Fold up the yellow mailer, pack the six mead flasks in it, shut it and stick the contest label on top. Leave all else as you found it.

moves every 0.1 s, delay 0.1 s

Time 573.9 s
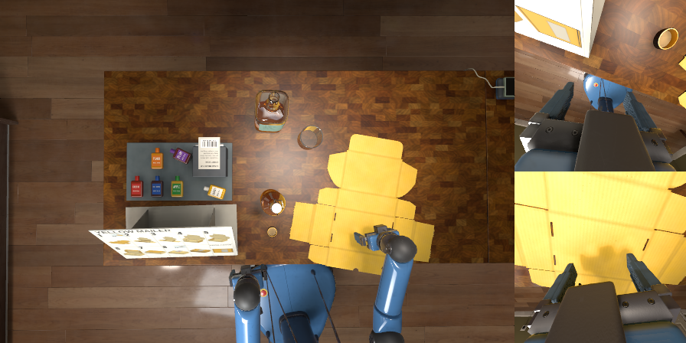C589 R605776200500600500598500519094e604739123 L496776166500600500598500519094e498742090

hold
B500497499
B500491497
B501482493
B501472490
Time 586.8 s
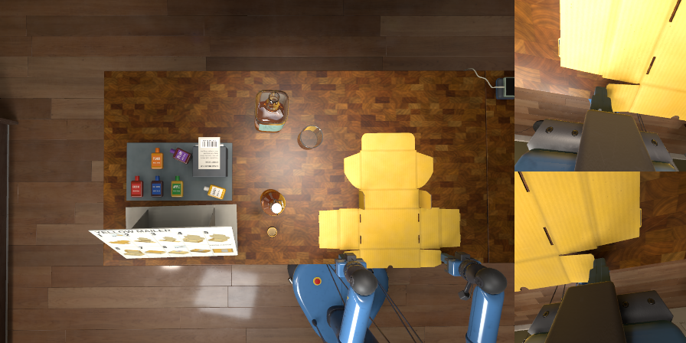C589 R678788176500600505600500502000e684743095 L582788175499600505600501502000e575743093

R493490500 L507490500
R502500500 L498500500
R511510500 L488511500
R511516501 L488516500500500500500
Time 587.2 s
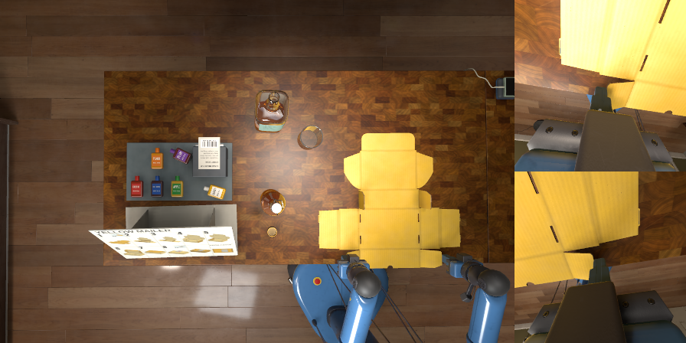C589 R678786176500600505600500502000e684743095 L582786175500600505600500502000e576743094

R506517500 L494517500
R503515499 L497515500
R501511499 L499510500500500499500
R496504500501500504500 L505504500500500495500
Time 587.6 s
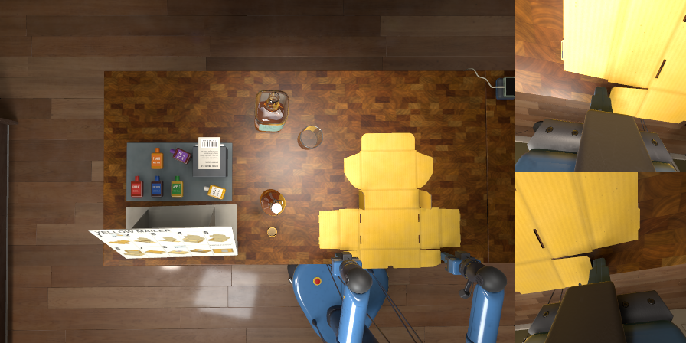C589 R681793176499600505600501502000e684743094 L580793175500600505600500502000e576743093

R490498500500500510500 L510498500500500490500
R488492500500500522500 L511491500500500479500
R487484501500500532500 L512484500500500468500
R483481501500500533500 L517481500501501467500
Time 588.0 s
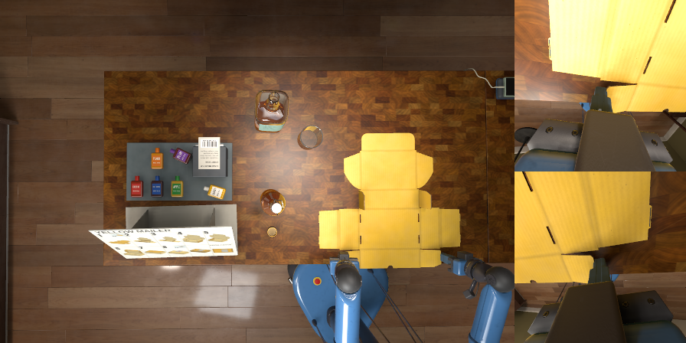C589 R677791176475597504597525501000e683743094 L583790175524597505597476502000e576743093

R478482501500500527500 L521482500501501474500
R474485501500501511500 L525486500500500490500
R472488500500500494500 L527489500499500505500
R471491499500500485500 L528491499500500514500
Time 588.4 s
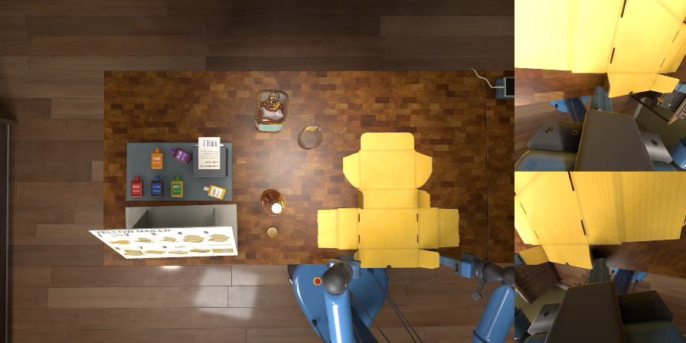C589 R668783176450587504587550501000e683743096 L593783175549587506587451501000e576743094

R472495499500500482500 L528494499500500518500
R473502500501500482500 L528502500500500518500
R474509501501500483500 L527509501500500517500
R477516501500500486500 L523516500500500514500
